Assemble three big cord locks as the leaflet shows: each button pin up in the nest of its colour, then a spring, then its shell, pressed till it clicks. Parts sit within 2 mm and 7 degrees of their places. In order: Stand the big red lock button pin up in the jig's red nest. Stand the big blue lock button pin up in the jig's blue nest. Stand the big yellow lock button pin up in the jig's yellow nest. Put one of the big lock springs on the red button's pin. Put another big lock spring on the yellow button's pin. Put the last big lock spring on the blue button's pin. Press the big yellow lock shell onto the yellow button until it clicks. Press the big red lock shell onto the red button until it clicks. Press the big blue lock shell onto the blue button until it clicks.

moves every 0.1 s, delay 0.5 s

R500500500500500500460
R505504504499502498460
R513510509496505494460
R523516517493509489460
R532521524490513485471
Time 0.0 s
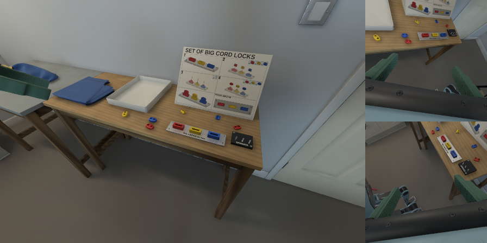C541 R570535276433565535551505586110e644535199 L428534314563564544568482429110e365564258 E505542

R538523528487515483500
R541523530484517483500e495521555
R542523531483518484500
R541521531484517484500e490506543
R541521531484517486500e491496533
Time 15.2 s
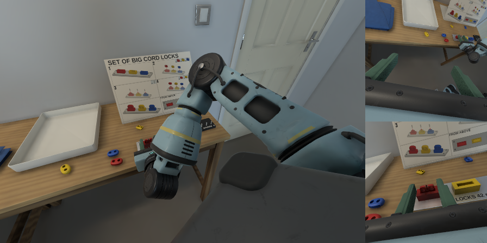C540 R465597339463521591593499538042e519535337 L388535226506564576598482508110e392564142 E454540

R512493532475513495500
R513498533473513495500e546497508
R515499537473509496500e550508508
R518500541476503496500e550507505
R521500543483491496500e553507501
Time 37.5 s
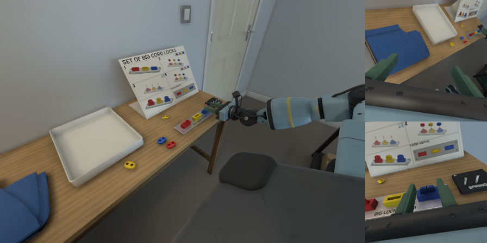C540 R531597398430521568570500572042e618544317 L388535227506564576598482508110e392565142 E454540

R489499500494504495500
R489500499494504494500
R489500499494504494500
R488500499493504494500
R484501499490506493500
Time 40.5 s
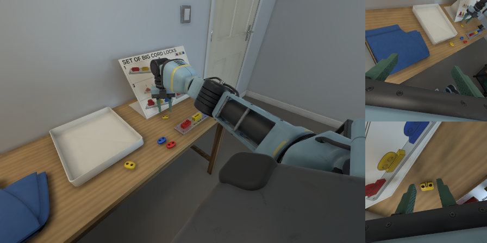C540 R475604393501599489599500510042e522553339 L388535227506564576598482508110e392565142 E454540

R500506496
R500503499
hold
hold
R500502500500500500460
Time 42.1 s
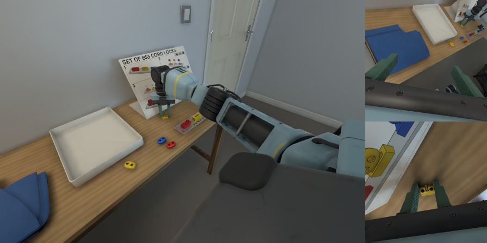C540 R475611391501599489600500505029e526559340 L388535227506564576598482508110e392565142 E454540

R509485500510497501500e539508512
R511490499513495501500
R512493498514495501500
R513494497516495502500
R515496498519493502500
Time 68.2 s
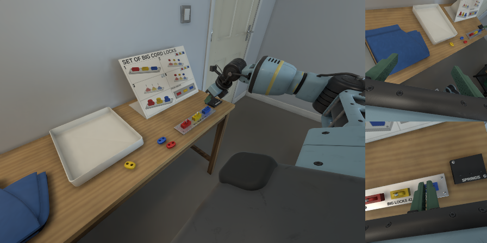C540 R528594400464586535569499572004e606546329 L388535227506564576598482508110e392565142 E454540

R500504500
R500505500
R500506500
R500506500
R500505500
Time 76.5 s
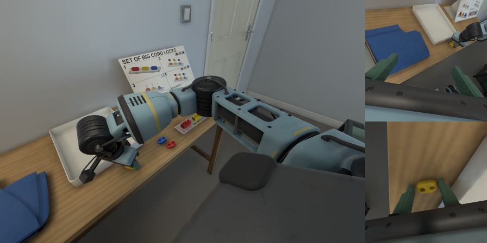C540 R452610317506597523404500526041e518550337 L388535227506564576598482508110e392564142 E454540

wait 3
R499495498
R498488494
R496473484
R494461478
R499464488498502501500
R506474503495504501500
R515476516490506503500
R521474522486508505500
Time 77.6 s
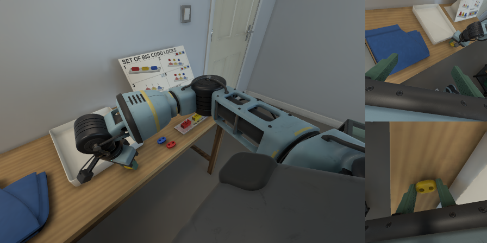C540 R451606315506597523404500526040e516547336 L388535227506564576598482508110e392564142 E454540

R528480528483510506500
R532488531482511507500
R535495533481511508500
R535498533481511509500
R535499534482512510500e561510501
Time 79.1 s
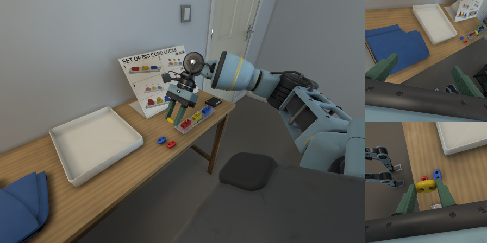C540 R491583351453579460436502577040e589550339 L388534226506564576598482508110e392564142 E454540

R516500522500529513500
R514500520501530512500
R513500519502530511500
R512501519504531509500
R512504519505531508500
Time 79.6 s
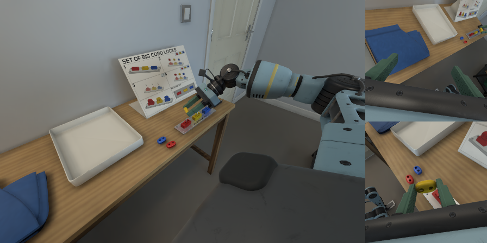C540 R504583367418555484482502598040e610543325 L388534226506564576598482508110e392564142 E454540

R512509518505529508500
R511513517505526507500
R509516513504519505500
R507517508503513503500
R504511504
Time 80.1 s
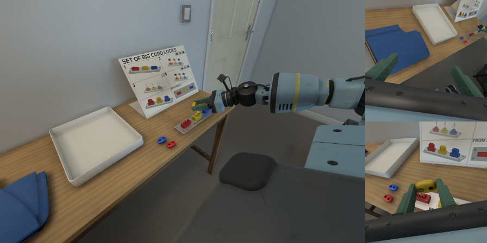C540 R511584377414537535538500592040e619538316 L388534226506564576598482508110e392564142 E454540

R501504502501502500500
hold
R500500500
hold
R499501501
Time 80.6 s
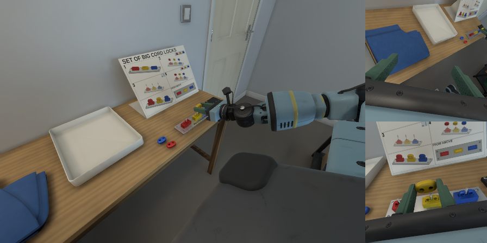C540 R516592384430526567569500572040e617543318 L388534226506564576598482508110e392564142 E454540

R497503502500499500500
R497504503
R498503502
R500503500
R500504500
R500504500
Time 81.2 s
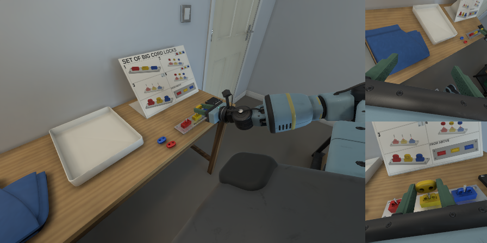C540 R516592385431525567570499572040e617544319 L388534226506564576598482508110e392564142 E454540

R500505500
R500506500
R500506500
R500506500
R500505500
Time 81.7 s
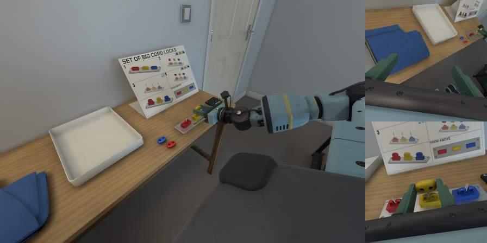C540 R515595385430525567569499572040e616544320 L388534226506564576598482508110e392564142 E454540

R500505500
R500506500
R500506500
R500504500
hold
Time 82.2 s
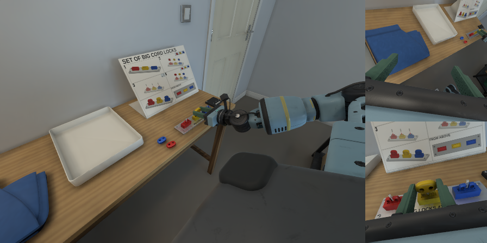C540 R515598385430525567569499572040e615545321 L388534226506564576598482508110e392564142 E454540

hold
R500503500
R500506500
R501509500
R501511500
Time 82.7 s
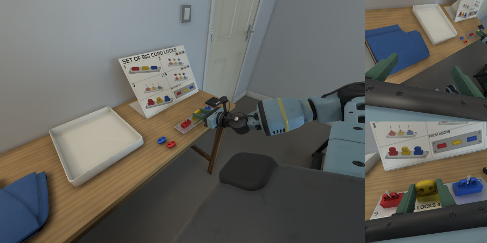C540 R515600385430525567569499572040e614546322 L388534226506564576598482508110e392564142 E454540

hold
hold
R501513499
R501515499
R501517500
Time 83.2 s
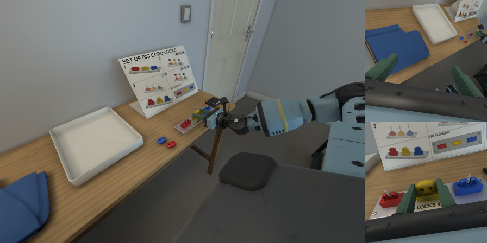C540 R515600386430523567569499572040e613546323 L388534227506564576598482508110e392564143 E454540

R501518500
R501517499
hold
hold
R501509499
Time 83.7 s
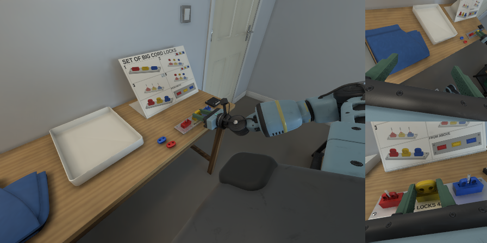C540 R515601386430521568569499572040e613546323 L388534227506564576598482508110e392564143 E454540

R501501499496499497513
R501500499
hold
R500499499499500500500
hold
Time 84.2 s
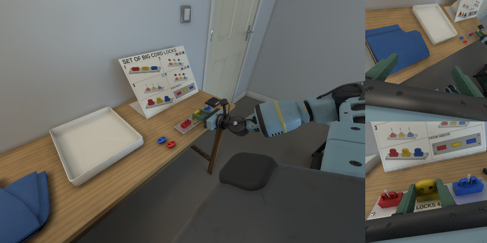C540 R515601386430522568569499572040e613546323 L388534227506564576598482508110e392564143 E454540

R504497496
R509493492
R514487487
R514483484499500499500
R503489484497501496500
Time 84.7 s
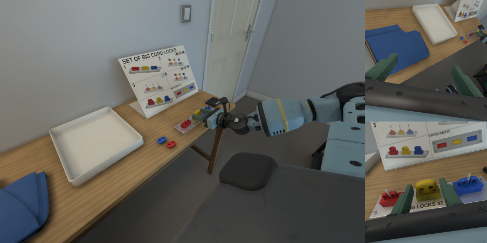C540 R515601385430525567569500572053e614546322 L388534226506564576598482508110e392564142 E454540

R490498484493502493500
R481504481491502491500
R478505478490502490500
R478505477489502490500
R479504479487502489500
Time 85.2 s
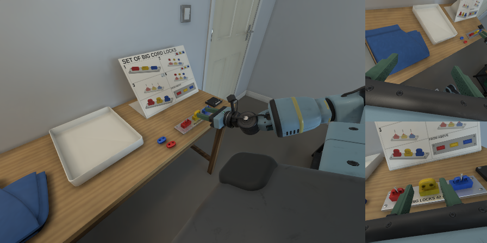C540 R520595378431528567569499572053e620541315 L388534226506564576598482508110e392564142 E454540

R480504480486503488500
R480505479485503486500
R478505478482503484500
R478505478478504482500e456522530
R479505480476504481500e448517530
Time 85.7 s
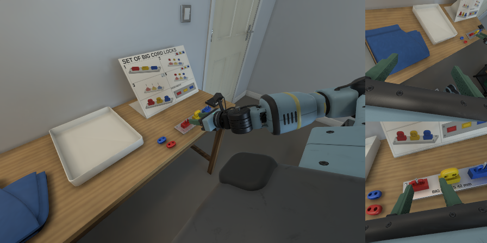C540 R509596367441553561572500569053e614541322 L388534226506564576598482508110e392564142 E454540

R480505483476504480500e445514527
R482504485476504480500e443511523
R483503487476505481500
R484504490476505482500
R485504491476504483500
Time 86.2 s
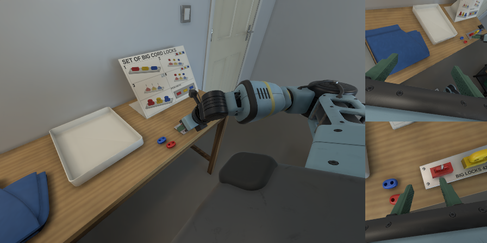C540 R497599356466586539576501565053e593552336 L388535227506564576598482508110e392564142 E454540

R486504491477503484500
R488505491480503486500e460499502
R491506493485503490500e471494501
R494505496490503493500e481494500
R497503498e490497500
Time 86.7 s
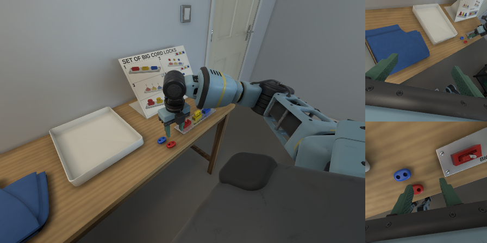C540 R488601349502600496581500558053e563557345 L388535226506564576598482508110e392564142 E454540

R499501500499500499500
hold
R500500500
R500502499
R500507497500496501500
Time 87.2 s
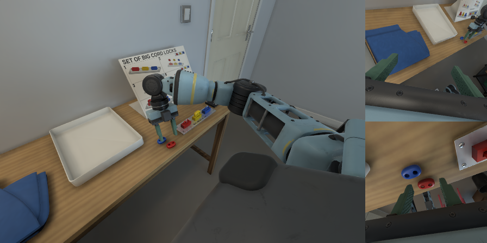C540 R484603345519594471584500555053e549556345 L388535227506564576598482508110e392564142 E454540

R502511495500493501500
R505513491
R508513489
R506510492
R503506496
hold
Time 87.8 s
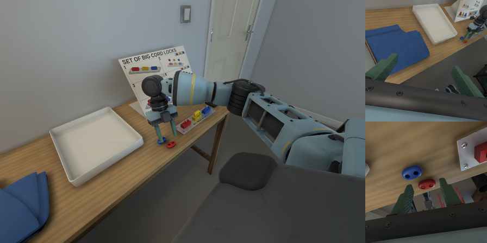C540 R484605345520594472581501558053e549557345 L388535227506564576598482508110e392564142 E454540

R501503499
R501503499500500500460
R501503499500500499460
R501503499499500499460
R501503500499500500490
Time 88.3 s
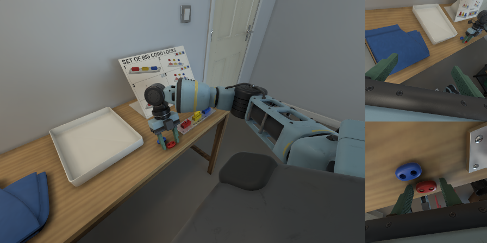C540 R486610341520594473580500560053e552559345 L388535227506564576598482508110e392564142 E454540

R501503500500500500490
R501503500500500499490
hold
hold
hold
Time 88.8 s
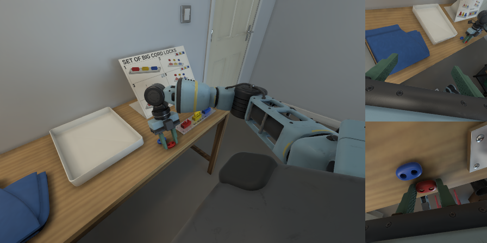C540 R486610341520594473580501560040e552559345 L388535227506564576598482508110e392564142 E454540

hold
R499498502
R497493506
R493484510
R491479512e490483502
R495477509502500502500e497478503
R500476505504499503500e506482502
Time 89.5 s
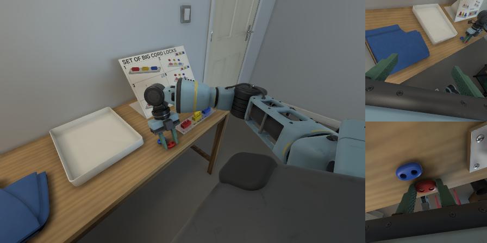C540 R486610341521594473580500560040e551559345 L388535227506564576598482508110e392564142 E454540

R505473506508499506500
R507472509513498510500
R509480513518497515500
R511490515521497517500
R513497516522498518500
